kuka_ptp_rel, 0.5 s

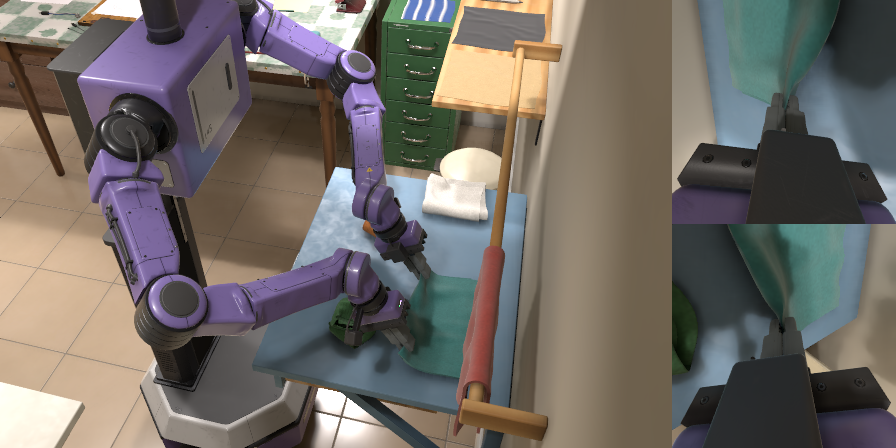R joints 57 53 93 103 -128 -65 -5, 557 -224 827, 53 0 -85, 85 0 53, 5. L joints 64 10 85 79 -123 -82 17, 558 -33 826, 53 -1 -85, -85 0 -53, 5. Torso joints 811. Base. Camera 648 -963 1865, -21 69 -70, 97 26 -3

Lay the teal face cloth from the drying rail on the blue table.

R: PTP_REL {A1 -2.18, A2 1.17, A3 -1.19, A4 2.07, A5 -2.81, A6 0.44, A7 2.45}
R: GRIP(4.5)
L: PTP_REL {A1 -2.25, A2 0.64, A3 -1.01, A4 2.20, A5 -1.57, A6 -0.87, A7 2.59}
L: GRIP(4.7)
SET_torso({t1 -1.1})
